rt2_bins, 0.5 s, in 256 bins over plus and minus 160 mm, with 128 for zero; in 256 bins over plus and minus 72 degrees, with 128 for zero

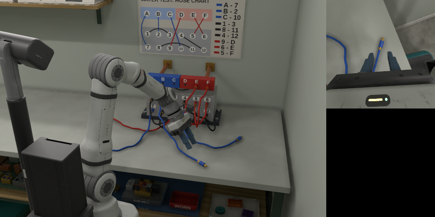R 424 -248 940, -9 -52 -85, -99 17 0, 36. Base. Camera -847 -581 1739, 85 30 -44, 33 -94 -1

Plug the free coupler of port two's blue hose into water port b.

0 121 94 90 129 128 96 172 128 128 128
